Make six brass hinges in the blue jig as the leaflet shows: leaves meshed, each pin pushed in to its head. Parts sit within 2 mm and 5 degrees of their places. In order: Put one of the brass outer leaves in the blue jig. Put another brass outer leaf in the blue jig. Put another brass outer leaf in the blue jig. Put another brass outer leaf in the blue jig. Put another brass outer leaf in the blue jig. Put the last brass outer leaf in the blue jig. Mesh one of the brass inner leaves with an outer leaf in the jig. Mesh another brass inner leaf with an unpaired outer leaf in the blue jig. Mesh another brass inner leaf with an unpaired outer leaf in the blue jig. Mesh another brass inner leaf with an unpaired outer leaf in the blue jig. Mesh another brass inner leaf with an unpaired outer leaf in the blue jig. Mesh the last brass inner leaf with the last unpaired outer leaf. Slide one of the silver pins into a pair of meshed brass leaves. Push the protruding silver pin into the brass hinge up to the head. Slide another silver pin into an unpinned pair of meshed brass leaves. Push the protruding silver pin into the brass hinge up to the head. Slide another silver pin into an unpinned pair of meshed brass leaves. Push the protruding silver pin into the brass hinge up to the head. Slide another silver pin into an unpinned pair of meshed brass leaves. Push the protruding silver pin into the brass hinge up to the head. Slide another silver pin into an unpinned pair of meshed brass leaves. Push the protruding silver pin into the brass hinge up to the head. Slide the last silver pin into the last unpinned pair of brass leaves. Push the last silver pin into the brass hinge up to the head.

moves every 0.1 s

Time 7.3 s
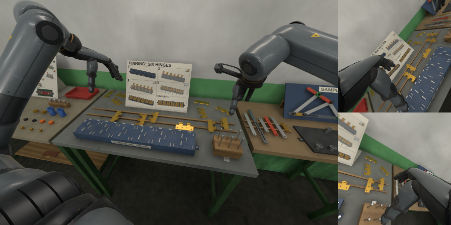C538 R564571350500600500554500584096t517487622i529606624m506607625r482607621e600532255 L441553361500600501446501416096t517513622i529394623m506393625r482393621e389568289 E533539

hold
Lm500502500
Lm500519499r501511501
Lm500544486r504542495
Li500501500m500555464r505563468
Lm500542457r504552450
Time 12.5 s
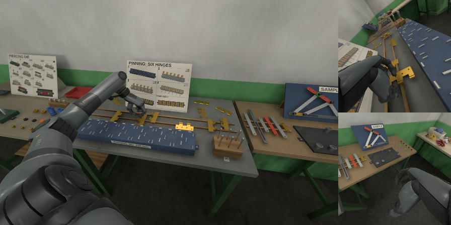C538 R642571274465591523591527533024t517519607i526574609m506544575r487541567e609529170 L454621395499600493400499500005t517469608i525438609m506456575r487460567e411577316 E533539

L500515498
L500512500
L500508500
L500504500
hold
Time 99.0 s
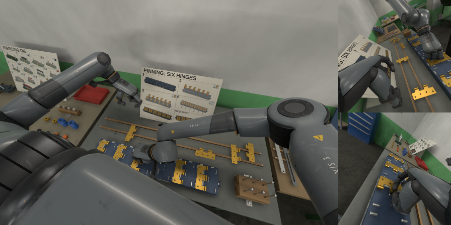C553 R467656293489599496411493546000t516536608i525555610m506545563r486543556e567560285 L452623350496598479400497509030t517485608i527422609m506456575r487460567e389574288 E526554

Rt500497500i500502500
Rt500497500i500503500
Rt500495500i500507500m500499502r500499502
Rt501496500i501507499m500499505r500499505
Ri501504500m500500506r500499505
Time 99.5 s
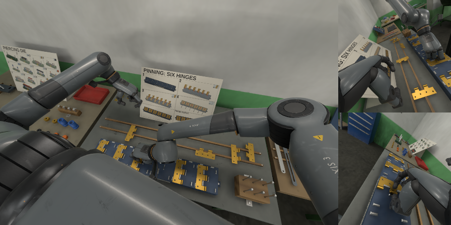C553 R467656293489599496411493546006t517531608i525562609m506544567r487542559e567560285 L452623350496598479400497509030t517485608i527422609m506456575r487460567e389574288 E526554

Ri500501500m500500506r500499505
Rm500500506r500499505
Rm500499505r500499505
hold
hold
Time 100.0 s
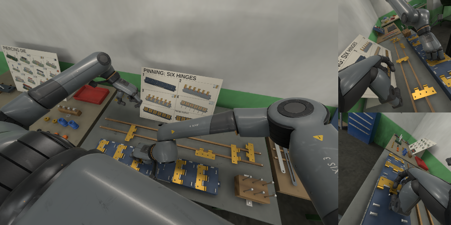C553 R467656293489599496411493546006t517530608i525562609m506544574r487541566e567560285 L452623350496598479400497509030t517485608i527422609m506456575r487460567e389574288 E526554

R500498500m500500501 L500495500500499500500
R500495500 L500489500500498500500
R500488500 L500478500500496500500
R501480499 L500468500500494500500
R501471499 L500460499500492500500
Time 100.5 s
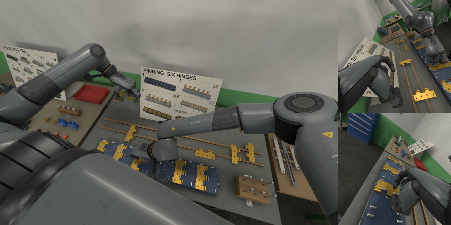C553 R468651293489599496411493546006t517530608i525562609m506544575r487541566e568556285 L452615350497598479400498503030t517485608i527422609m506456575r487460567e387571287 E526554

R500464499 L500456499500491500500
R500462499 L500458500500492500500
R500465499 L500464500499493500500
R500474500 L500475500499495500500
R500484500 L500485500500497500500
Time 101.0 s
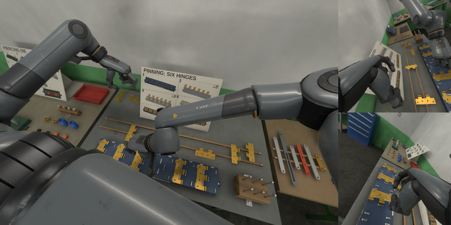C553 R468634294489599496412492546006t517530608i525562609m506544575r487541566e570542285 L452595350500598479401498489030t517485608i527422609m506456575r487460567e385567285 E526554

R500493500 L500493500
hold
hold
hold
B500500498
B500500491
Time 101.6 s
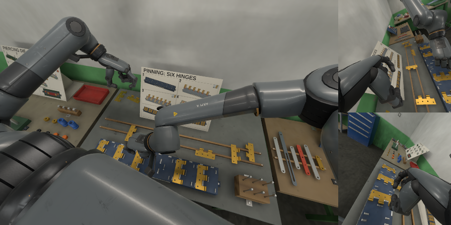C553 R468632293489599496411492546006t517530608i525562609m506544575r487541566e570540285 L452593350500598479401498488030t517485608i527422609m506456575r487460567e385566285 E526554

B500500481
L502500500 B500500469
B500500460
B500500451
B500500444
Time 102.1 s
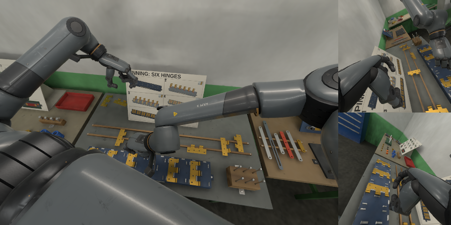C553 R468632293489599496411492546006t517530608i525562609m506544575r487541566e570540285 L453593350500598479401498488030t517485608i527422609m506456575r487460567e385566285 E526554

L501499500 B500500438
R501500500 B500500432
R501500500500501500500 L501500500 B500500426
B500500422
B500500418
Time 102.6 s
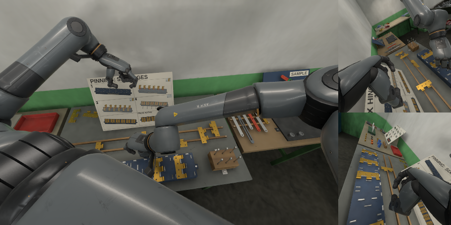C553 R468632293489599496412493547006t517530608i525562609m506544575r487541566e568541287 L453593350500598479401498488030t517485608i527422609m506456575r487460567e383566282 E526554

B500500417
B500500417
B500500419
B500500421
B500500424
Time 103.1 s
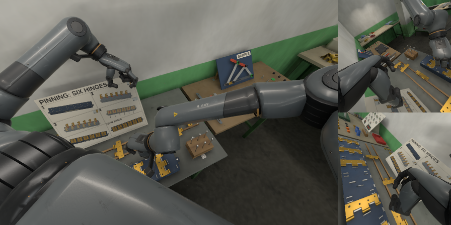C553 R468632293489599496412492547006t517530608i525562609m506544575r487541566e568541287 L453593350500598479401497488030t517485608i527422609m506456575r487460567e383566282 E526554

B500500429
B500500435
B500500443
B500500450
B500500458
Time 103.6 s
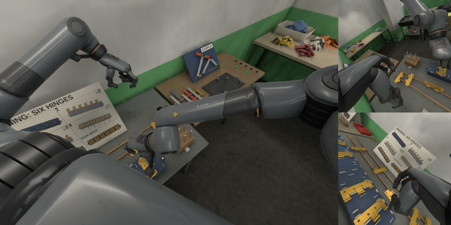C553 R468632293489599496412492547006t517530608i525562609m506544575r487541566e569541286 L453593350500598479401497488030t517485608i527422609m506456575r487460567e384566284 E526554

B500500468
L499500499 B500500478
B500500488
R499500499500499499500 L498500499 B497500496
B487500501
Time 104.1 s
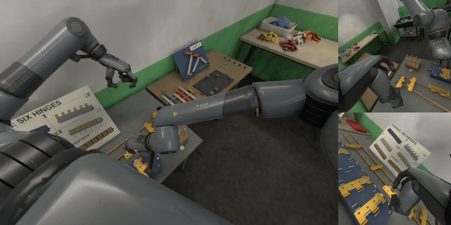C553 R467632293490599496411493546006t517530608i525562609m506544575r487541566e570540285 L452593350500598479401497488030t517485608i527422609m506456575r487460567e385566285 E526554

B472500501
B457500501
R497498493501500500500 B447500500
B443500501
B445500500
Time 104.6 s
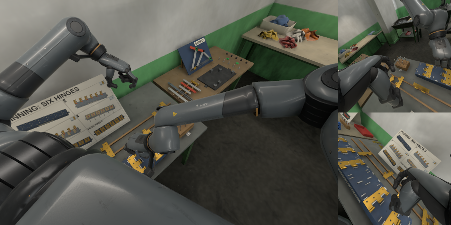C553 R468632294490599496411493546006t517530608i525562609m506544575r487541566e570540286 L452593350500598479401498488030t517485608i527422609m506456575r487460567e386567286 E526554

R501500502 B451500500
B462500500
B477500500
B492500501
L502501504 B500500507
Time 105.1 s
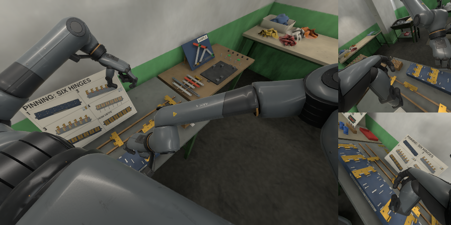C553 R468632294490599496411493546006t517530608i525562609m506544575r487541566e570540286 L453593350500598480401498488030t517485608i527422609m506456575r487460567e386567287 E526554

B501500518
B500500531
L497499497 B500500542
B500500551
B500500559
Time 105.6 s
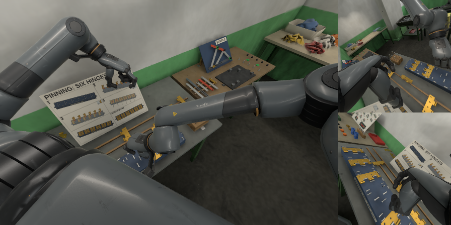C553 R468632293490599496411493546006t517530608i525562609m506544575r487541566e570540286 L452593350500598479401498488030t517485608i527422609m506456575r487460567e385567286 E526554

R500500501 L500501501 B500500565
B500500571
R500500500 L500500500 B500500576
B500500580
R498500498 L498499498500499500500 B500500581
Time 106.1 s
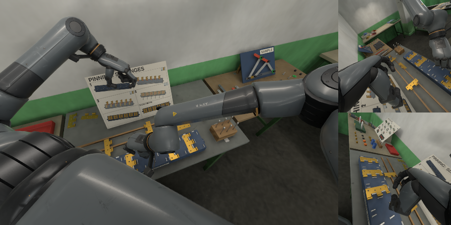C553 R467632293490599496411493546006t517530608i525562609m506544575r487541566e572540283 L452593350500598479401498488030t517485608i527422609m506456575r487460567e387567288 E526554

B500500582
L501500499500500500500 B500500580
B500500576
B500500572
L500499500 B500500566
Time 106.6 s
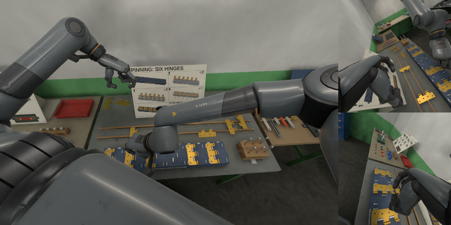C553 R467632293490599496411493546006t517530608i525562609m506544575r487541566e571540283 L452593350500598479401498487030t517485608i527422609m506456575r487460567e387567287 E526554

B500500558
B500500550
L502500500 B500500540
B500500530
R502500500 B500500518
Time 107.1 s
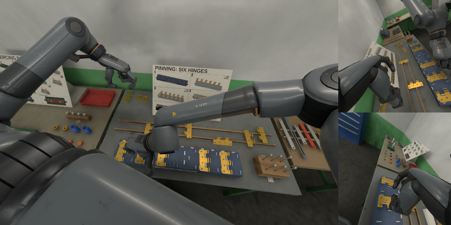C553 R467632293490599496411493546006t517530608i525562609m506544575r487541566e570540285 L452593350500598479401498487030t517485608i527422609m506456575r487460567e386567286 E526554

L502499500 B500500508
hold
L502500500
R501499500
hold
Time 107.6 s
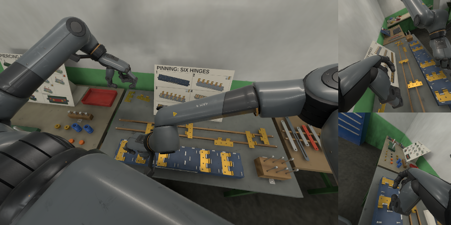C553 R467632293490599496411493546006t517530608i525562609m506544575r487541566e570540285 L452593350500598479401497488030t517485608i527422609m506456575r487460567e385567285 E526554

hold
hold
hold
R506498502500501500500
R512496504501503500500
R523493509502505499500
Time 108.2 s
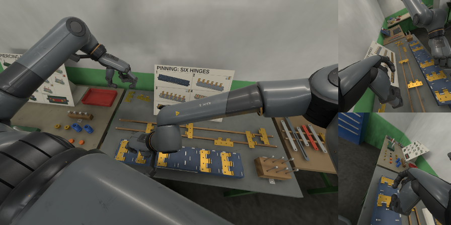C553 R470631294490599497412493548006t517530608i525562609m506544575r487541566e572539284 L452593350500598479401498488030t517485608i527422609m506456575r487460567e385567285 E526554

R534491512502508498500
R544490515502510498500
R550490515502511498500
R553492515502512497500
R554494513502512496500
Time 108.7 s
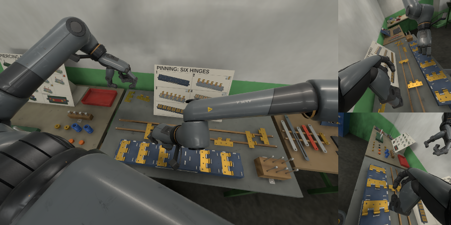C553 R493626302493600502422493563006t517530608i525562609m506544575r487541566e591533275 L452593350500598479401498487030t517485608i527422609m506456575r487460567e385567285 E526554

R554497511502513496500
R554498509503513496500
R555500507502513496500
R555500505502513496500
R555499502502513496500
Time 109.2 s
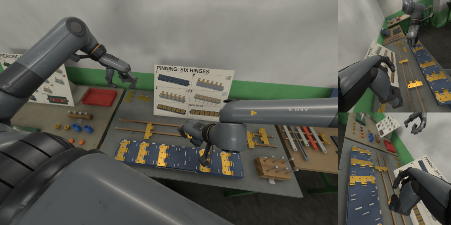C553 R523625306501600507439495579006t517530608i525562609m506544575r487541566e608530259 L452593350500598479401498487030t517485608i527422609m506456575r487460567e385567285 E526554

R555499500502513496500
R554500497501513496500
R554500494501513496500
R555500492501513495500
R554500490501514495500
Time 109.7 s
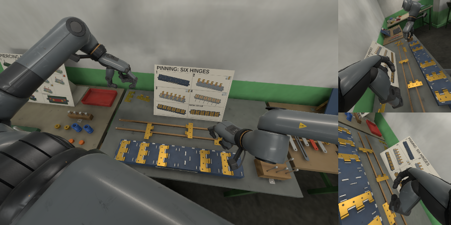C553 R553625304510599509460496591006t517530608i525562609m506544575r487541566e619527236 L452593350500598479401498487030t517485608i527422609m506456575r487460567e385567285 E526554

R553499488501514495500
R553499485500513496500
R552499483500513496500
R551500481500513495500
R551500479500513495500
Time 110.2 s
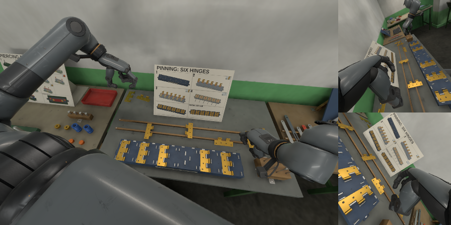C553 R579625296518598507481497598006t517530608i525562609m506544575r487541566e622526212 L452593350500598479401498488030t517485608i527422609m506456575r487460567e385567285 E526554

R550500477500512496500
R549500474499512496500
R548500473499512496500
R547500472499512496500
R546500470499512496500
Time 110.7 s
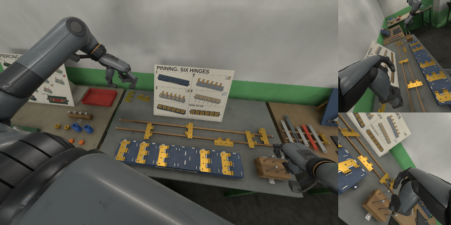C553 R608624281527596500505498600006t517530608i525562609m506544575r487541566e617527188 L452593350500598479401498488030t517485608i527422609m506456575r487460567e385567285 E526554

R546500468499512496500
R544499468499512497500e481505465
R539499470498511497500
R532500474499509497500
R524501481499506498500
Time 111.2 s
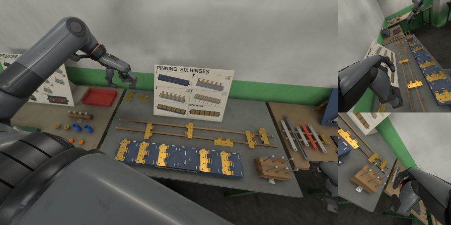C553 R630624264532595492525499597006t517530608i525562609m506544575r487541566e607528172 L452593350500598479401498488030t517485608i527422609m506456575r487460567e385567286 E526554

R515500489499503499500
R507499495
hold
hold
hold
hold
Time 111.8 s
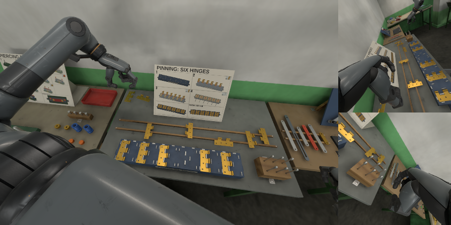C553 R634624261532594491528500596006t517530608i525562609m506544575r487541566e606528170 L452593350500598479401497488030t517485608i527422609m506456575r487460567e385567285 E526554

L502500501
L504501502501500501500
L506502503502500502500
L509502504503500503500
L512503506503500503500
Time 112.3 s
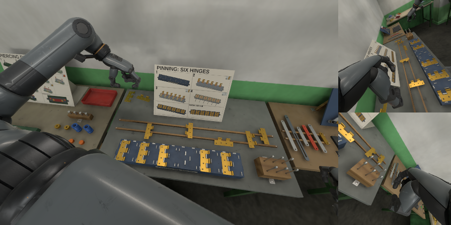C553 R634624261532594491528500596006t517530608i525562609m506544575r487541566e606528170 L455594352497598482401494488030t517485608i527422609m506456575r487460567e386565287 E526554

L514503507504500504500
L516504508505500504500
L517504508506500505500
L518505508508500505500
L519505509509501505500
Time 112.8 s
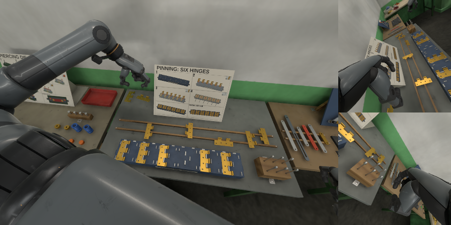C553 R634624261532594491528500596006t517530608i525562609m506544575r487541566e606528169 L463596356489599491402488487030t517485608i527422609m506456575r487460567e388560293 E526554

L520504509510501505500
L520503510511501506500e506485513
L520503510511501505500e506483512
L519503510512501505500e504479510
Re500499501 L517502509514502504500e505479508
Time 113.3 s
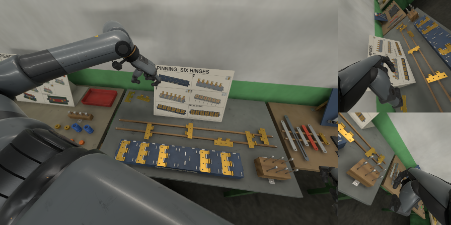C553 R634624261532594491528500596006t517530608i525562609m506544575r487541566e606528170 L473598362479597510403480486030t517485608i527422609m506456575r487460567e391552300 E526554

L515501509514502504500e504478506
L514499508515503503500e504475504
L513499508515503502500e505474503
L511497509515504501500e503475500
L509495511516506499500e501475496
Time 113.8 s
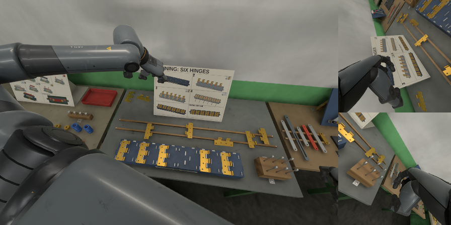C553 R634624261532594491528500596006t517530608i525562609m506544575r487541566e606527170 L481597368475589539403479486030t517485608i527422609m506456575r487460567e393540302 E526554

L509493512518509497500e501474493
L510490514519512495500e500478492
L513486515521516493500e499482491
L515484512522522493500e499486491
L516484506522527494500e499489491
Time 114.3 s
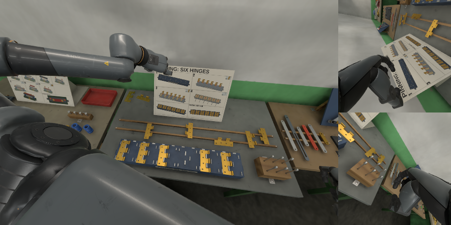C553 R634624261532594491528500596006t517530608i525562609m506544575r487541566e606527170 L489590376501569573401491510030t517485608i527422609m506456575r487460567e393529298 E526554

L515488498522530495500
L514492488520532496500
L510498477517534498500
L506503468515535500500e497497493
L502511457513537502500e495500492
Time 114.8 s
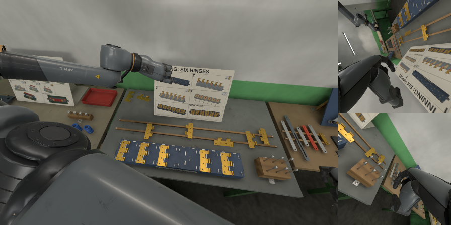C553 R634624261532594491528500596006t517530608i525562609m506544575r487541566e606527170 L496587366549543576422483560030t517485608i527422609m506456575r487460567e392526294 E526554

L498516444512542504500e496500491
L491522438510543506500e496500492
L485524439509541508500e497501495
L483523443509540510500e498502498
L479525450510538513500e499503500
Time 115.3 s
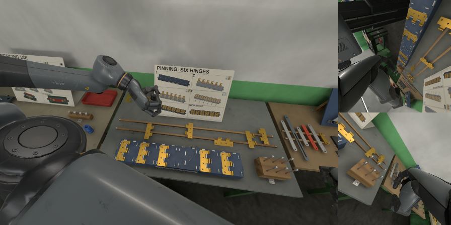C553 R634624261532594491528500596006t517530608i525562609m506544575r487541566e606527170 L491598332585542531486461591030t517485608i527422609m506456575r487460567e390525289 E526554

L475526459511536514500e500503501
L473525468512534515500e500503503
L470525475512531517500e501503504
L467523485512529518500e501502505
L464522493512527518500
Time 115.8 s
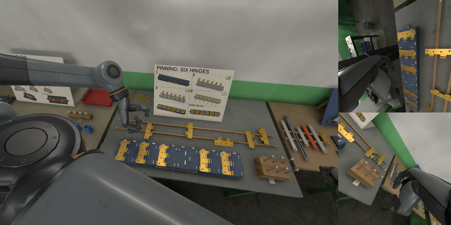C553 R634624261532594491528500596006t517530608i525562609m506544575r487541566e606527170 L473612317577564494549448570030t517485608i527422609m506456575r487460567e389526289 E526554

L464520500513525518500
L463518505512523519500
L463514511512521519500
L464511515512518518500
L465507518511516518500e500503504
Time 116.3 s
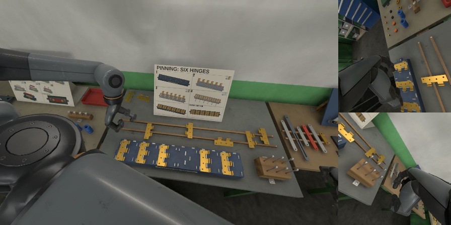C553 R634624261532594491528500596006t517530608i525562609m506544575r487541566e606527170 L454621320551585486582457537030t517485608i527422609m506456575r487460567e390526290 E526554

L467504520511515518500e500504503
L470501522511513517500
L472500521510511516500
L476497521509510514500
L480495520508508513500
